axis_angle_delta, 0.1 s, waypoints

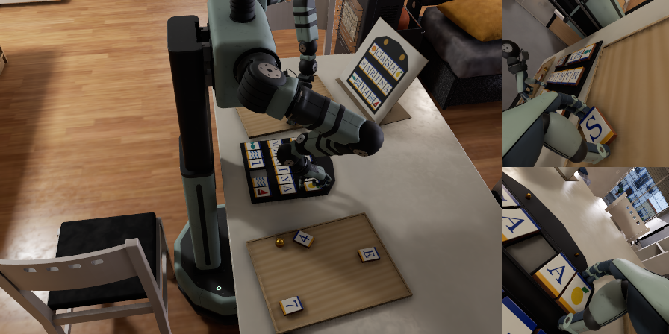R 270 -131 20, 1 0 -100, 100 2 1, 66, tips 12 1 105, 20 79 106, 5 79 105, -8 34 51. L 275 219 23, -2 0 -100, 45 90 -1, 51, tips 13 -7 105, 19 -70 105, 5 -71 105, -8 -34 50. Base. Camera -74 -1090 1170, 9 68 -73, 99 -13 0

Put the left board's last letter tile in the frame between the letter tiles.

right position: 0.0 0.0 0.0; rotation: -0.36 -0.64 -0.68 0.4; gripper: 6.5; thumb: 0.0 -0.1 0.0; index: 0.0 -0.2 0.0; middle: 0.0 -0.1 0.0; ring: 0.0 0.0 0.4
left position: 0.0 0.0 0.6; rotation: 0.38 -0.15 -0.91 0.3; gripper: 3.7; thumb: 0.1 -1.5 -0.1; index: -0.1 0.7 -0.1; middle: 0.0 0.8 -0.1; ring: 0.0 0.0 -0.2
base: 0.0 0.0 0.0
